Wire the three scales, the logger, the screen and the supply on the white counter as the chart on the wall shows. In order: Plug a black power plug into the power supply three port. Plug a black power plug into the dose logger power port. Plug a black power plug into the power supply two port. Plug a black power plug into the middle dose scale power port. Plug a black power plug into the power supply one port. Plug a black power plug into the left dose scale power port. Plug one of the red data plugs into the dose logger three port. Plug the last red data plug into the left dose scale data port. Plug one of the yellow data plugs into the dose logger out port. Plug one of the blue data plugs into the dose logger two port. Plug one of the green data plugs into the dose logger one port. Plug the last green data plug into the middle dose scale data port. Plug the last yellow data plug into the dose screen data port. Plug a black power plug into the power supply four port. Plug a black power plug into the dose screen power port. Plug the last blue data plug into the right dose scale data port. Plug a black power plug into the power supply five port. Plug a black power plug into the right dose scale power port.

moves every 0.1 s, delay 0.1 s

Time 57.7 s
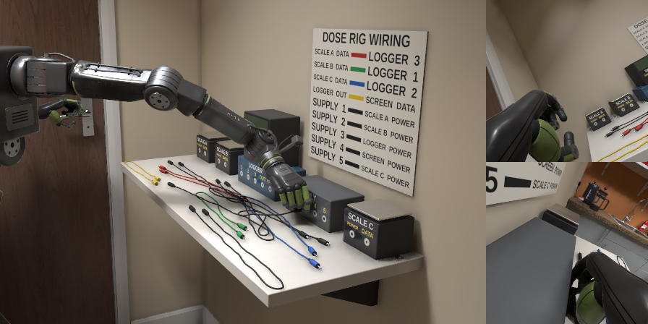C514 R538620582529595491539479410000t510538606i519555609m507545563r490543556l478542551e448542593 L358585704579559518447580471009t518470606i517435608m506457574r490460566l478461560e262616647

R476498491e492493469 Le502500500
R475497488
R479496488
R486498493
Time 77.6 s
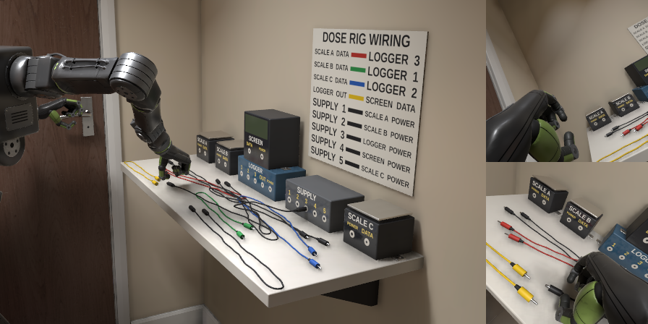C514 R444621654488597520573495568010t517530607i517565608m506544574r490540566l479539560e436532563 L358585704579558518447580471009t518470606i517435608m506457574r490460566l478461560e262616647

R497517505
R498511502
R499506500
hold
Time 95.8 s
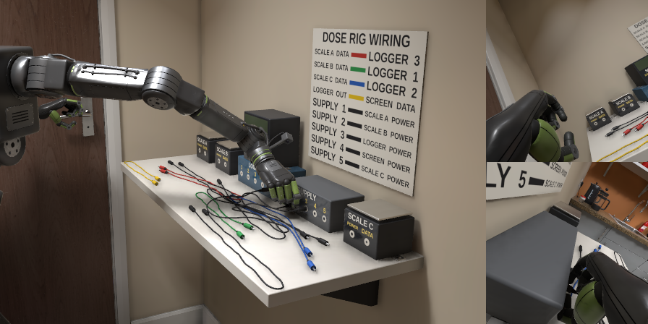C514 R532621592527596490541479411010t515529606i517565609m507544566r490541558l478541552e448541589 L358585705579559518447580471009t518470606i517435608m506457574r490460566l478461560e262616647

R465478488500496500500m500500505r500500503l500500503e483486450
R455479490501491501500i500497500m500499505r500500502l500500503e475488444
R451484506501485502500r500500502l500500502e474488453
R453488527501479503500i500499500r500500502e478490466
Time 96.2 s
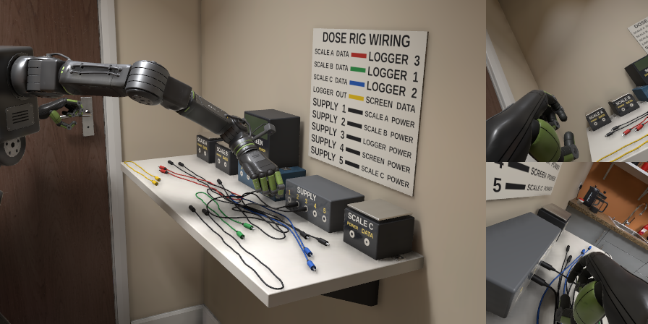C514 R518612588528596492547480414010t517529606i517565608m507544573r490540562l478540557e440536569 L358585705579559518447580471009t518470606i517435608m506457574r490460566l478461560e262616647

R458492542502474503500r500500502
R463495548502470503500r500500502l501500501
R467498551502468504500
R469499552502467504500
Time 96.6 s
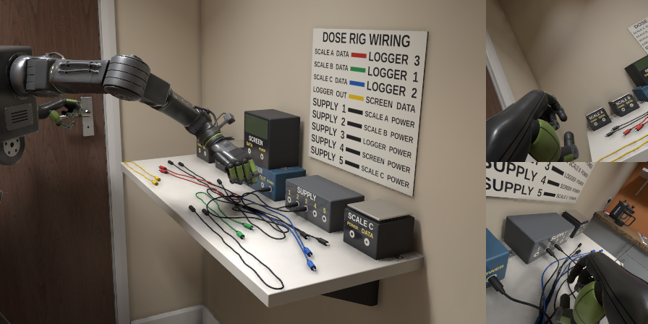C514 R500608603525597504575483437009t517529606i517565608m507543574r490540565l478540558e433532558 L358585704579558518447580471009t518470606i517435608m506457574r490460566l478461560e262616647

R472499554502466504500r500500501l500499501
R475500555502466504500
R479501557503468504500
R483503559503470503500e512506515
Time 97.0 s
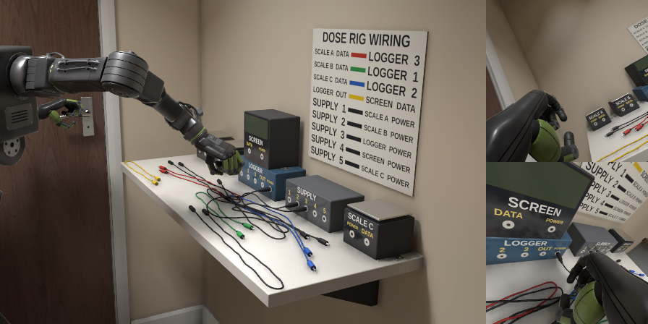C514 R487609626514598516598489481009t517529606i517565608m507543574r490540566l479539560e433530558 L358585704579558518447580471009t518470606i517435608m506457574r490460566l478461560e262616647

R488505559502473503500e516511522
R491508558502477502500e519510529
R494512544502484501500
R496517527501491501500
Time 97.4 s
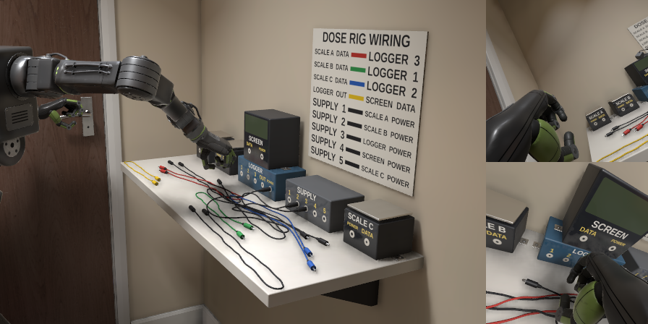C514 R480611652501597522598494521009t517529606i517565608m507543574r490540566l479539560e440534568 L358585704579559518447580471009t518470606i517435608m506457574r490460566l478461560e262616647

R498514511
R499505503500499500500
R499499499
hold
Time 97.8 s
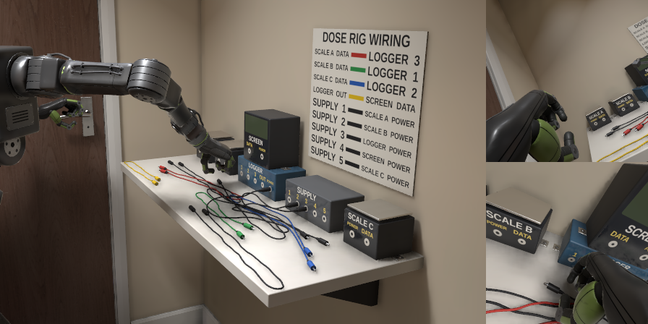C514 R479617660498597523595495530009t517529606i517565608m507543574r490540566l479539560e443536574 L358585705579559518447580471009t518470606i517435608m506457574r490460566l478461560e262616647

hold
hold
R502507505500501500500
R504516510500503500500
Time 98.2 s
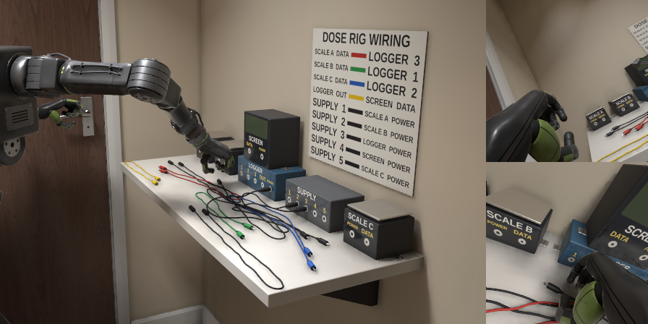C514 R479617660498597523595495529009t517529606i517565608m507543574r490540566l479539560e443536574 L358585705579559518447580471009t518470606i517435608m506457574r490460566l478461560e262616647

R504520511
R503519507500502500500
R500515503
R499509501
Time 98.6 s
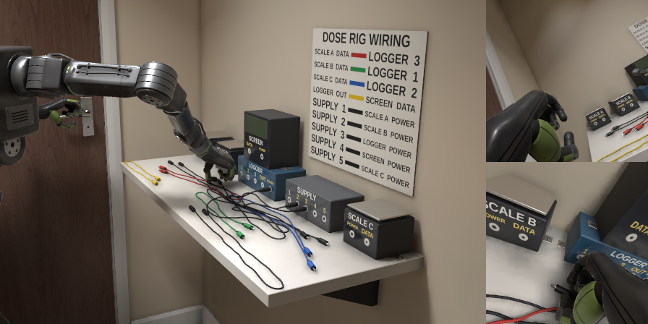C514 R481626664499597523596495526009t517529606i517565608m507543574r490540566l479539560e446538582 L358585705579559518447580471009t518470606i517435608m506457574r490460566l478461560e262616647

R499504499
hold
hold
hold
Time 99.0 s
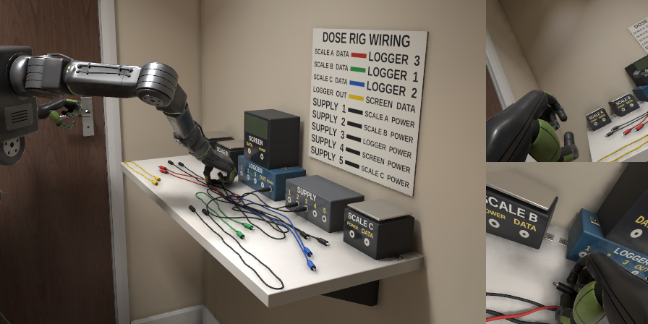C514 R481628664499597523596495526009t518530606i517565608m507543574r490540566l479539560e446539583 L358585705579558518447580471009t518470606i517435608m506457574r490460566l478461560e262616647

R499499500t500504501i501495500
R499497500
Ri501495500
Rt499503500i500495500
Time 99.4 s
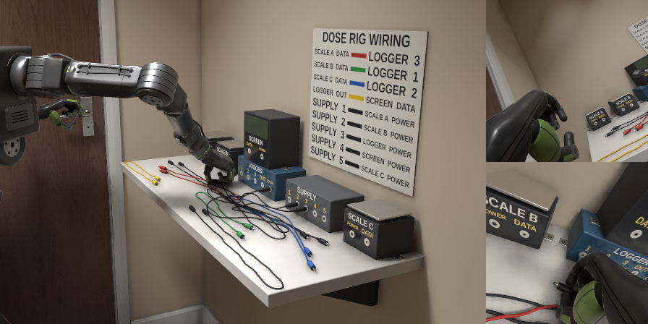C514 R481627664498597523596495526004t518533606i518560608m507543574r490540566l479539560e446539583 L358585705579559518447580471009t518470606i517435608m506457574r490460566l478461560e262616647

R499498500i500495500
Ri500495500
Rt500503498i501494497m500500499r500500499l500500499
Rt502515491i503485490m500500497r500500498l500500498
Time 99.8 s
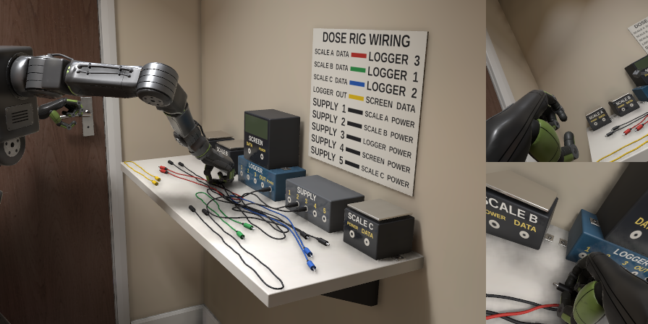C514 R481627664499597523596495526001t517534607i518557609m507543574r490540566l479539560e446539583 L358585705579559518447580471009t518470606i517435608m506457574r490460566l478461560e262616647

Rt503524484i505478483r500500497l501500497
Rt504525483i506477482m500500497r500500497
Rm500500497r500500497l501501497
Rt503525483m500500497r500500497
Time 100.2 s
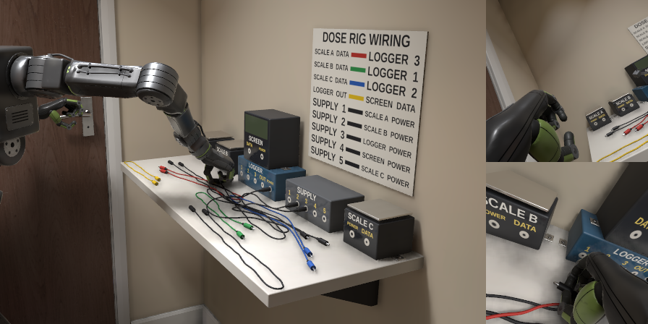C514 R481627664499597523596495526000t518536606i519555608m507543571r491540563l479539557e446539583 L358585705579559518447580471009t518470606i517435608m506457574r490460566l478461560e262616647

R499494500501501500500t503525483i506476481m500500497r500500497l500500498
R497479501501504501500m500500497r500500497l500500498
R493466505502510505500
R484466514505522512500m500500497r500501497l500501498
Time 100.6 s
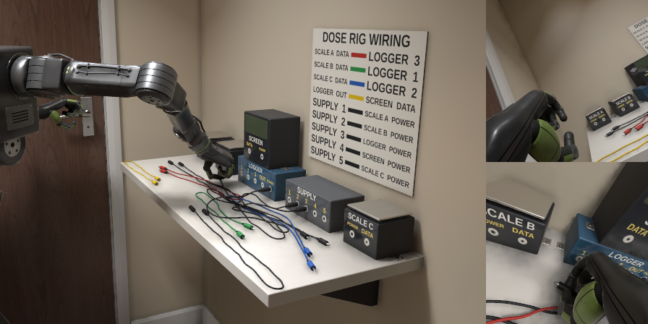C514 R480621664498597524598496521000t518536606i519555608m507543567r491540559l479539554e446538582 L358585705579559518447580471009t518470606i517435608m506457574r490460566l478461560e262616647

R476475523507532517500
R472487528508537519500
R472495528508538520500m500501498r499501499l500501499
R473499527508537520500
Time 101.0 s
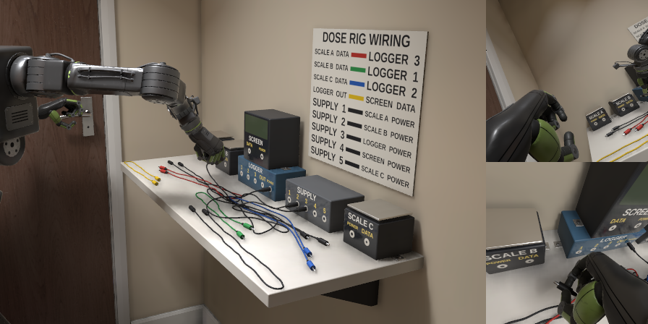C514 R470613674489592538594522475000t518536606i519555608m507543565r491541557l479540552e447539587 L358585705579559518447580471009t518470606i517435608m506457574r490460566l478461560e262616647

R473500527508537520500
R471500531509538520500m500501499r500501499l500501499
R474503532508534518500e502504535
R487509528505524513500e501502531
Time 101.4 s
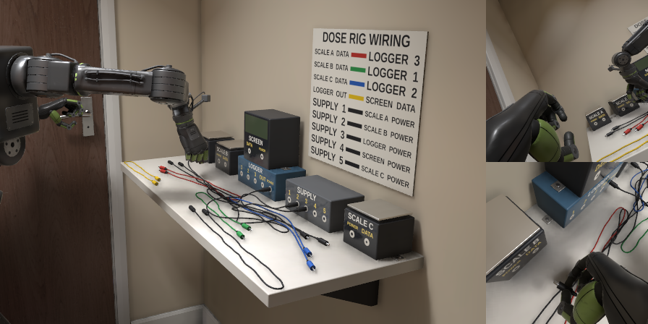C514 R458613688488582556557552436000t518536606i519555608m507545563r490542556l478542551e449542602 L358585705579559518447580471009t518470606i517435608m506457574r490460566l478461560e262616647

R499512522503514507500e499505524
R502507511502506503500
R500501502501502501500
hold
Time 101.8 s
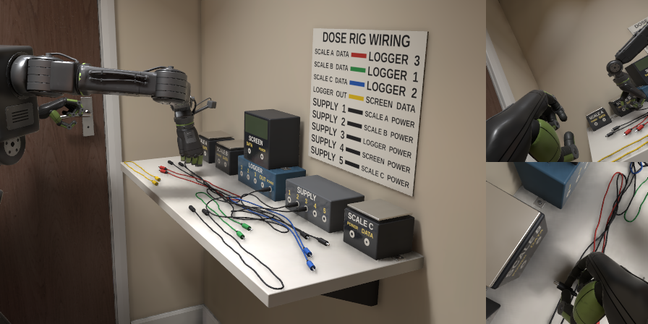C514 R457617696491579561538559429000t518536606i519555608m507545563r490542556l478542551e449544612 L358585705579559518447580471009t518470606i517435608m506457574r490460566l478461560e262616646

hold
hold
hold
hold
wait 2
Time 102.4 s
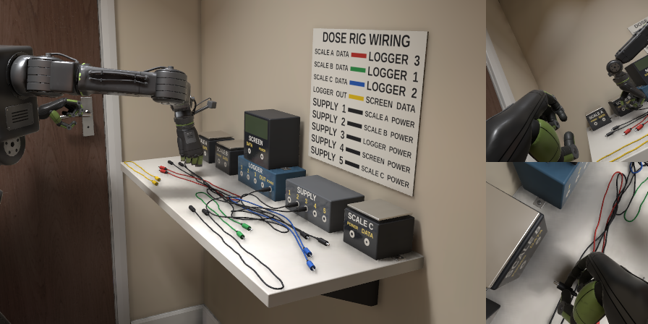C514 R457617696491579561539559429000t518536606i519555608m507545563r490542556l478542551e449544612 L358585705579559518447580471009t518470606i517435608m506457574r490460566l478461560e262616646

hold
R508499504500499499500
R516501508500498499500
R520502511500498500500
R520502511500498500500
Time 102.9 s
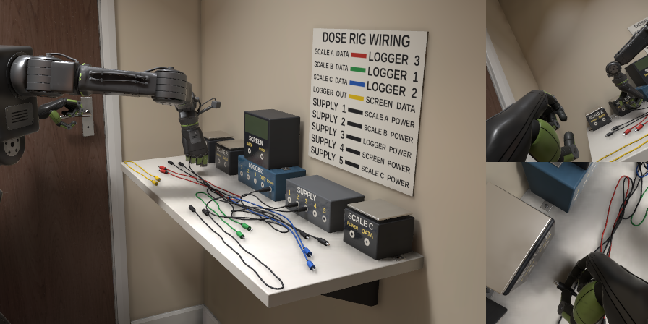C514 R461618698490579561540559430000t518536606i519555608m507545563r490542556l478542551e449544614 L358585705579559518447580471009t518470606i517435608m506457574r490460566l478461560e262616646

R517503509
R512504506
R508503504
R506501503
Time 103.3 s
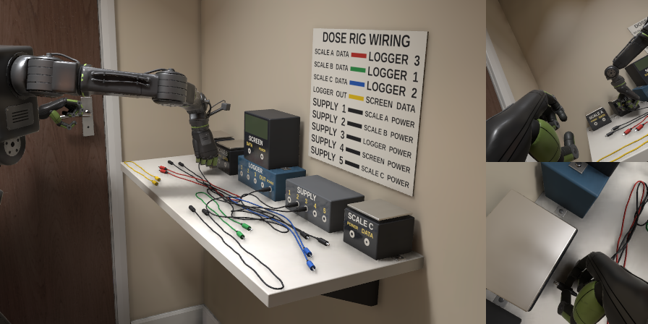C514 R468620702489579560541559430000t518536606i519555608m507545563r490542556l478542551e448546619 L358585705579559518447580471009t518470606i517435608m506457574r490460566l478461560e262616646

R505500503
R505499503
R505498503499503501500
R505497504498506503500
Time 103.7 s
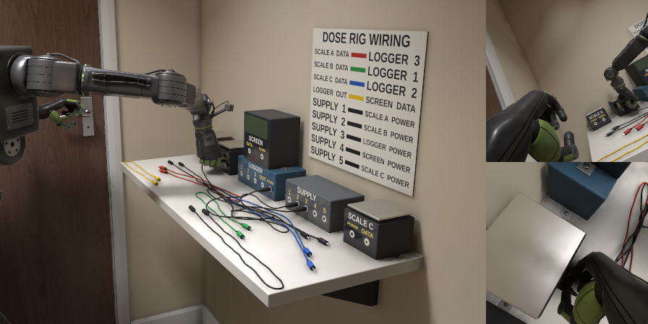C514 R471621703489579560541559430000t518536606i519556609m507545563r490542556l478542551e447546621 L358585705579559518447580471009t518470606i517435608m506457574r490460566l478461560e262616646

R507496505498508504500
R508496506498509505500
R510496507498508505500
R511496507499507504500
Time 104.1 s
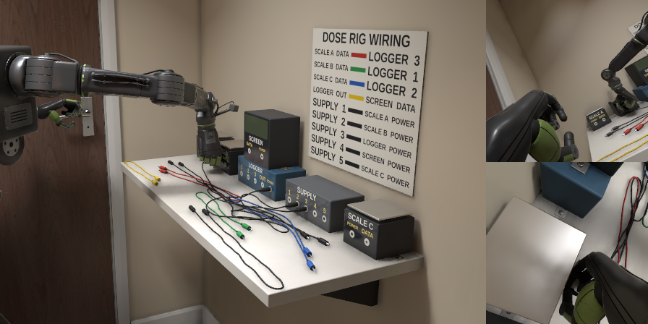C514 R472620705490581558528558423000t515537606i518556609m507545563r490542556l478542551e446547626 L358585704579558518447580471009t518470606i517435608m506457574r490460566l478461560e262616646

R510497507500505502500
R509497506501501499500
R506498503502496496500
R503498501503492494500
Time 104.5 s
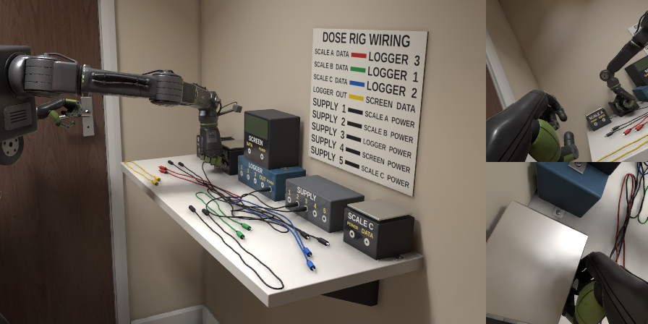C514 R473620705491581557524558422000t512537605i518556609m507545563r490542556l478542551e445548629 L358585704579558518447580471009t518470606i517435608m506457574r490460566l478461560e262616646

R501498500503494496500
R501498501502497498500
hold
hold
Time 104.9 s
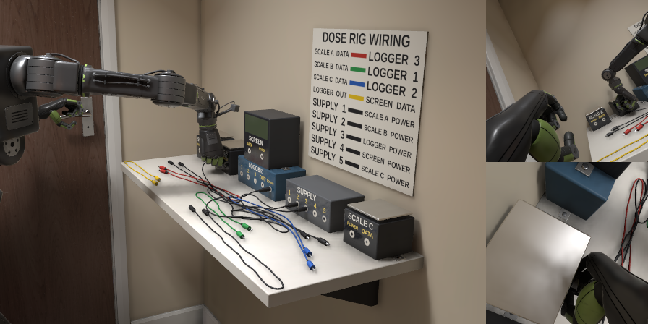C514 R473620705491580559532559426000t513537606i518556609m507545563r490542556l478542551e446547626 L358585705579559518447580471009t518470606i517435608m506457574r490460566l478461560e262616647

R500497500500500500500t504513492i503486491
R498497498t499500500i500499500
Rt500498500i500502500
Rt500496500i500504500
Rt501491501i499509499m500499503r500499502l500499501
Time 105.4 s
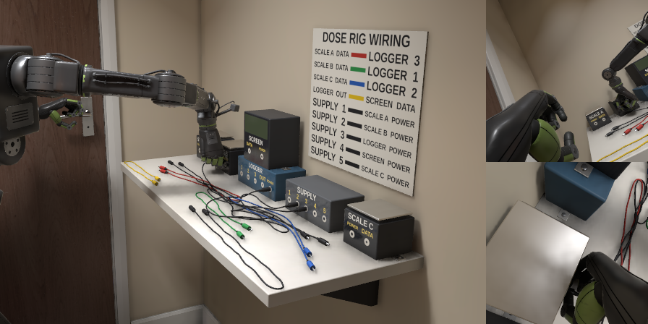C514 R473620705491580559532559426001t513536606i518557610m507545563r490542556l478542551e447547625 L358585705579559518447580471009t518470606i517435608m506457574r490460566l478461560e262616647

R497497498t503491501i499509498m500498507r500497503l501498505
R489489494t503497500i499505498m500498508r500499506l500499503e503492493
R480481490500499499500t503501500m500499507r500499504l501498506
R469479486499491496500i500498500m499501505r500500503
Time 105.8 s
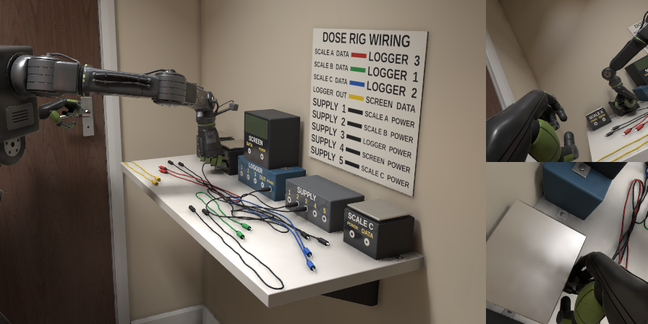C514 R471619704491580559532559426013t515527607i517566608m507543569r490540559l478540554e447546623 L358585705579559518447580471009t518470606i517435608m506457574r490460566l478461560e262616646

R462482486498482492500r500500502
R464488494497473488500r500500502l500500502
R470493504497467485500m500500501r500500502
R476495512496465484500r500500502
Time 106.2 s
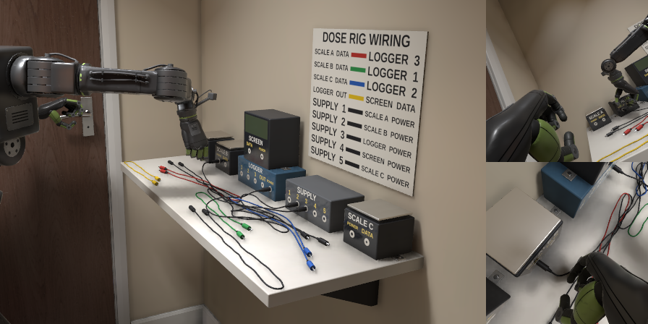C514 R457611699486583554556552435010t517529607i517565608m506544573r490540563l479539558e449542615 L358585704579558518447580471009t518470606i517435608m506457574r490460566l478461560e262616647

R479497515496464484500r500500502
R481498515497464484500m500500501e499498509
R482498515497465483500e499497508
R482498517497465483500e499498509
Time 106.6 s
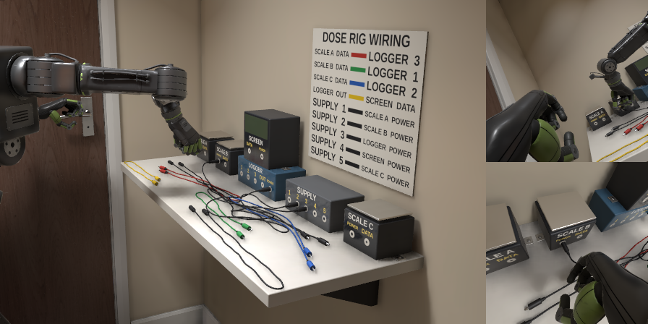C514 R448611704481589541592531474010t517529607i518565608m506543574r490540565l479539559e448542618 L358585705579559518447580471009t518470606i517435608m506457574r490460566l478461560e262616647

R482500519497464484500
R481501521497465484500
R479502522497466484500
R482510518497473487500
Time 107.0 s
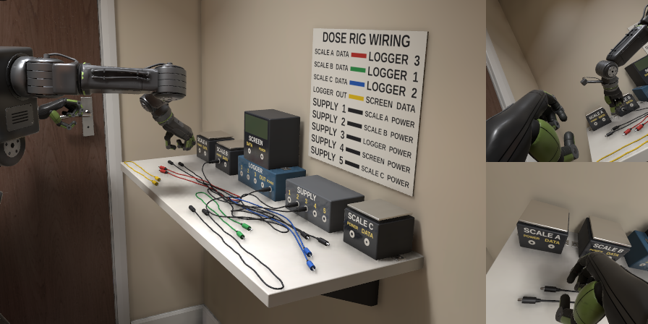C514 R440611712486595528596506525010t517529607i518565608m506543574r490540566l479539559e448542622 L358585705579558518447580471009t518470606i517435608m506457574r490460566l478461560e263617647

R487515512498482492500
R492511506500492496500
hold
hold
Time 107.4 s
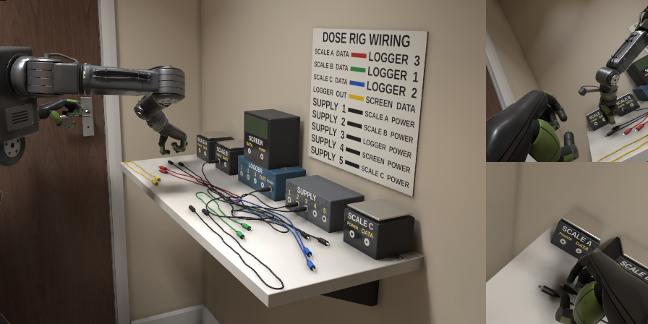C514 R435616718493597522585495552010t517529607i518565608m506543574r490540566l479539559e446544627 L358585705579559518447580471009t518470606i517435608m506457574r490460566l478461560e263617647

R499498498500500500500
R499498499
hold
R499500501
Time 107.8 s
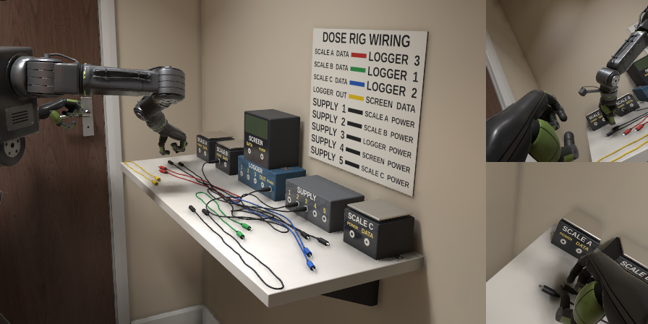C514 R435616718493597522585494552010t517529607i518565608m506543574r490540566l479539559e446544627 L358585705579559518447580471009t518470606i517435608m506457574r490460566l478461560e263617647

R497507506
R495515511
R495520511500499500500e494507516
R496520508e495507512
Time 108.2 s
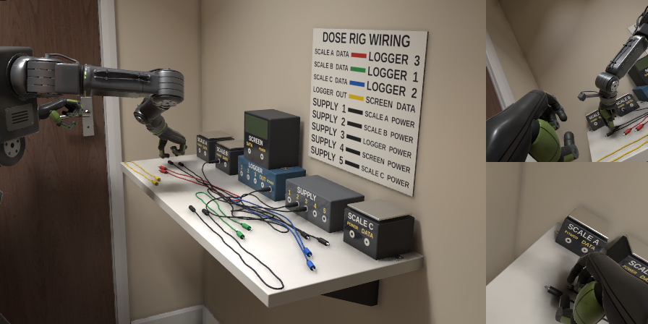C514 R434621721493597522585495552010t517529607i518565608m506543574r490540566l479539559e445546631 L358585705579559518447580471009t518470606i517435608m506457574r490460566l478461560e263617647

R497515503e496506509
R498510500
R499504499
hold
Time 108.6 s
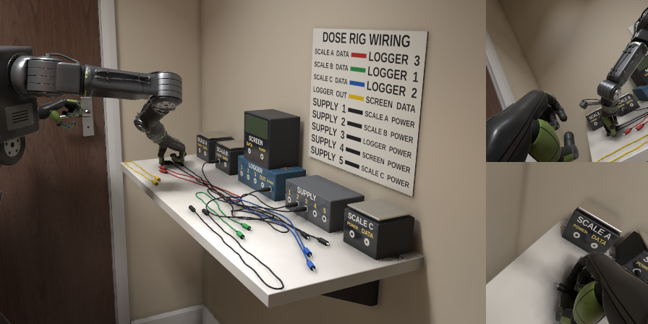C514 R433627723492597522585495553010t517530606i518565608m506543574r490540566l479539559e443549635 L358585705579559518447580471009t518470606i517435608m506457574r490460566l478461560e262616646

hold
Rt500499501
Rt500504501i500495500
R500499499
R500497499i501495500
R500496499t500502500i501495500
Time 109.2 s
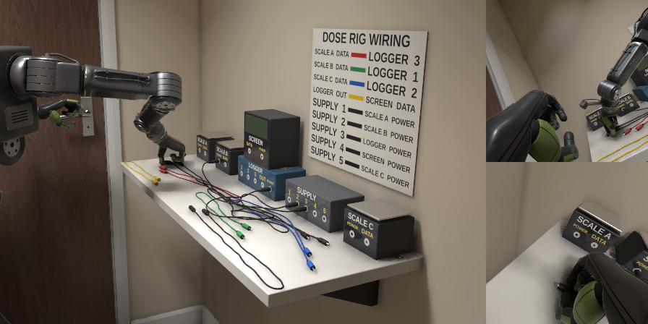C514 R433627723492597522585495553005t518532606i518562608m506543574r490540566l479539559e443549635 L358585705579559518447580471009t518470606i517435608m506457574r490460566l478461560e262616647

Rt500502500i501495500
Ri500495500
Rt500498499i500499499
Rt501508495i502491494m500500498r500501499l500500499
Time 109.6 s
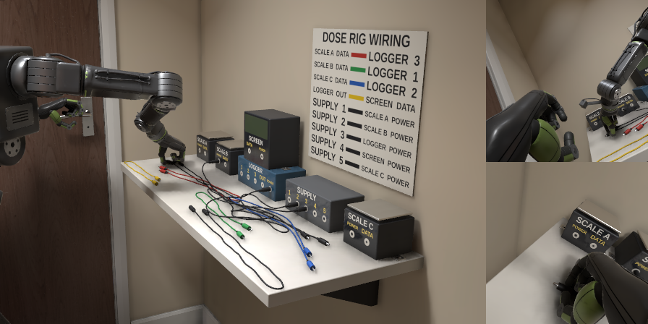C514 R433627722492597522585495553001t517534607i519557609m506543574r490540566l479539559e443548634 L358585705579559518447580471009t518470606i517435608m506457574r490460566l478461560e262616646

Rt503518489i504483488m500500497r500500497l501500497
Rt504524484i505479483m500500497
Rt503523485i504479484m500500497r500500497
Rt502524484i505477483m500500497r500500497l501500498
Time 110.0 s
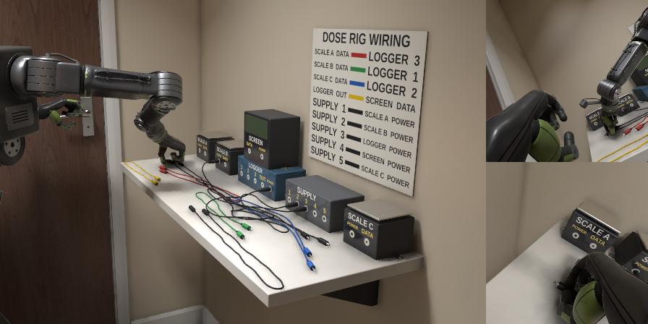C514 R433627722492597522585495553000t518536605i519556607m506543572r490540563l479539557e443548634 L358585705579559518447580471009t518470606i517435608m506457574r490460566l478461560e262616646

Rm500500497l500500498
R498499499m500500497r500500497l500500498
Ri505477481m500500497r500500497l500500498
hold
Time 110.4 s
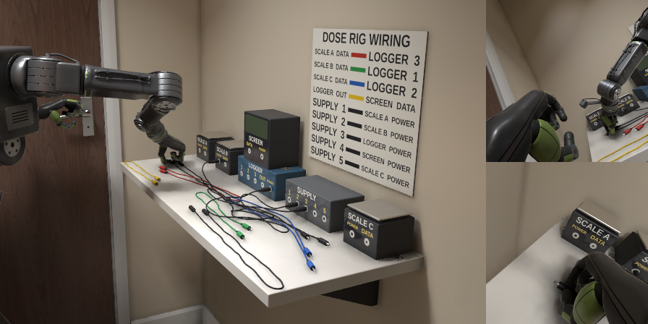C514 R433627722493597522585495553000t518536606i519556608m506544568r491540560l479539555e443548634 L358585705579559518447580471009t518470606i517435608m506457574r490460566l478461560e262616646

Rt503523483m500500497r500501498l500501498
hold
hold
Rm500501498r499501499l500501499
R498497499
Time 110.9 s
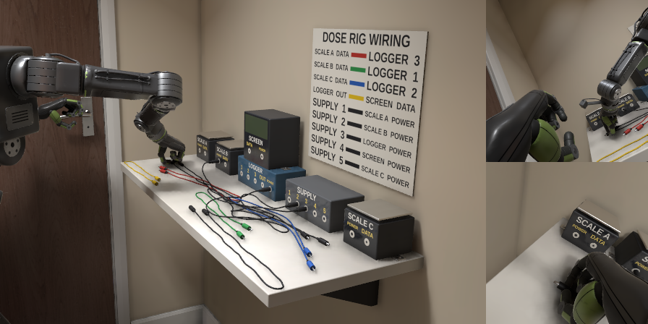C514 R433627722492597522585495553000t518536606i519556608m506544564r491541557l479540552e443549634 L358585705579559518447580471009t518470606i517435608m506457574r490460566l478461560e262616646

R499484498500501500500
R501469496500502500500r500501499l500501499
R508463481500506500500
R518466464500510500500
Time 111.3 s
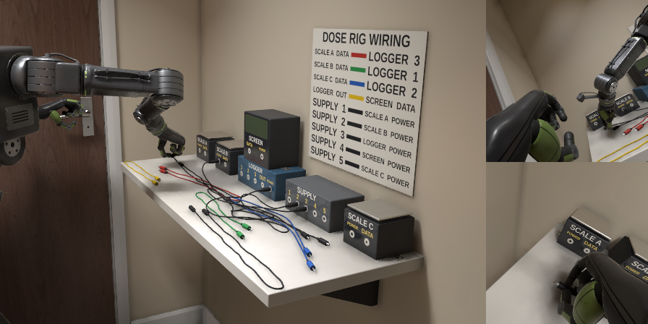C514 R434618721493597522586495551000t518536606i519556608m506545563r490542556l478542551e444546632 L358585705579559518447580471009t518470606i517435608m506457574r490460566l478461560e262616646

R525476451500513500500
R527487446499516500500
R528493444499518500500
R528494445500519500500
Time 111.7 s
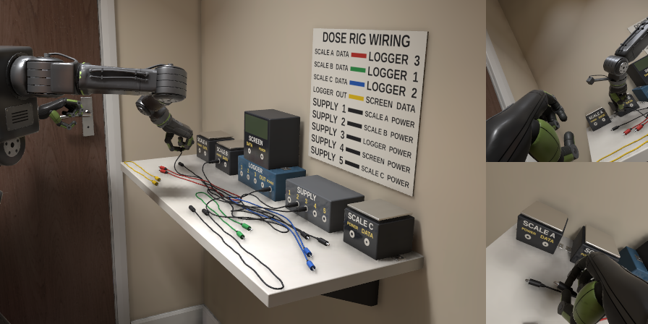C514 R446610700498597523595495531000t518536606i519556608m506545563r490542556l478542551e449542614 L358585704579559518447580471009t518470606i517435608m506457574r490460566l478461560e262616646

R528495445500520500500
R527496444499521500500
R527498444499522500500
R527498444499523500500
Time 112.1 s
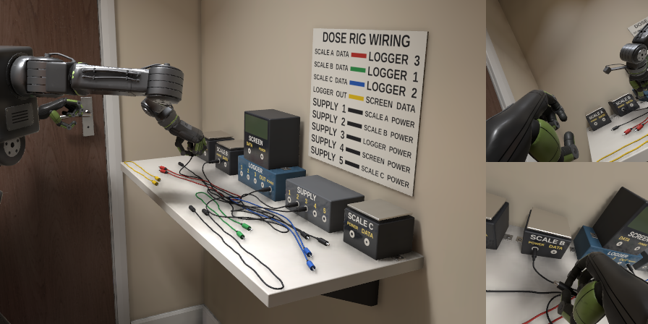C514 R459608676505597522600495501000t518536606i519556608m506545563r490542556l478542551e449540595 L358585705579559518447580471009t518470606i517435608m506457574r490460566l478461560e262616647

R528498444499523500500
R528499444499523499500e490497468
R527499444499523499500e489500469 Le502502501
R527499445499523500500
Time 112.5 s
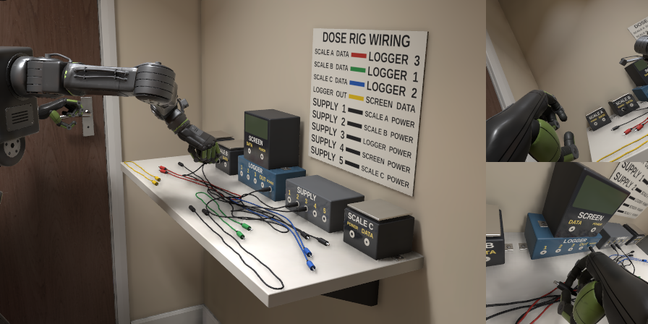C514 R473609651512598518594494467000t518536606i519556608m506545563r490542556l478542551e445538580 L358585705579559518447580471009t518470606i517435608m506457574r490460566l478461560e262617647

R528499445499523500500
R528501445499522500500
R528502445499521499500e489500480 Le501499500
R529503446499520499500
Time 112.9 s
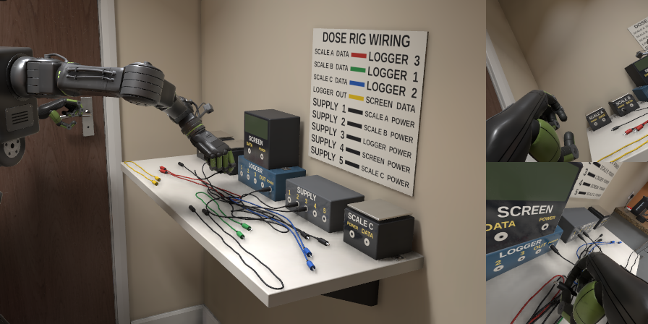C514 R486609627517598513578494437000t518536606i519556608m506545563r490542556l478542551e440537568 L358585705579558518447580471009t518470606i517435608m506457574r490460566l478461560e262617647

R529504446500519500500
R529504447499517500500
R531505449499515499500
R532507452499513499500
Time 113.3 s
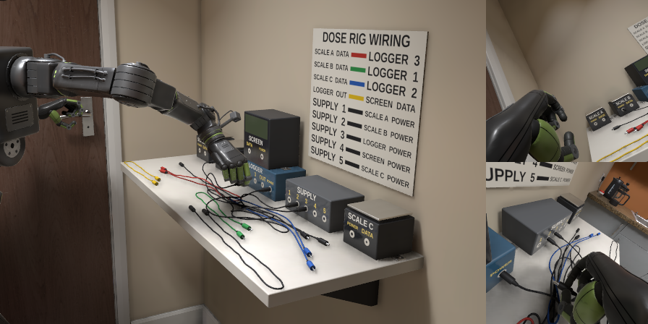C514 R500611604520598507558494419000t518536606i519556608m506545563r490542556l478542551e436537562 L358585704579559518447580471009t518470606i517435608m506457574r490460566l478461560e262617647

R529511468500509499500e505505508 Le501499500
R524513487500505500500e509507516
R515508499
R505502502499501499500
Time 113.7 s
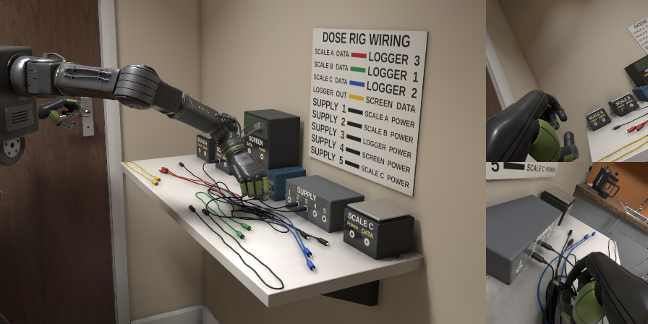C514 R512616592521598504548494412000t518536606i519556608m506545563r490542556l478542551e438538564 L358585704579559518447580471009t518470606i517435608m506457574r490460566l478461560e262616647

hold
hold
hold
Rt503523484i506477480r500501500
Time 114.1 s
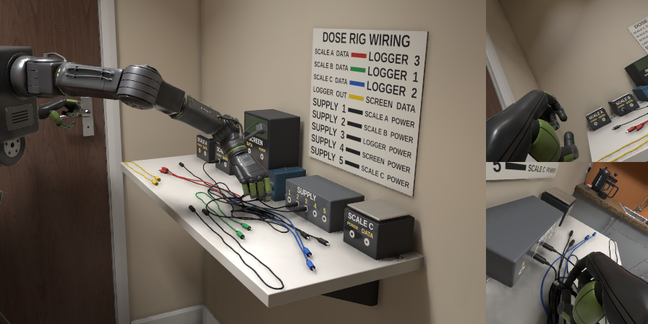C514 R513617592522598504547493412000t518536606i519556608m506545563r490542556l478542551e439539566 L358585705579559518447580471009t518470606i517435608m506457574r490460566l478461560e262616647

hold
hold
hold
hold
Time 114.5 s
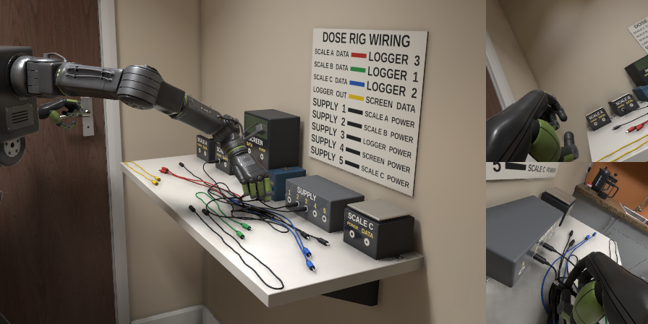C514 R513617592522598504547493412000t518536606i519556608m506545563r490543556l478542551e439539566 L358585704579559518447580471009t518470606i517435608m506457574r490460566l478461560e262616647

hold
hold
hold
hold
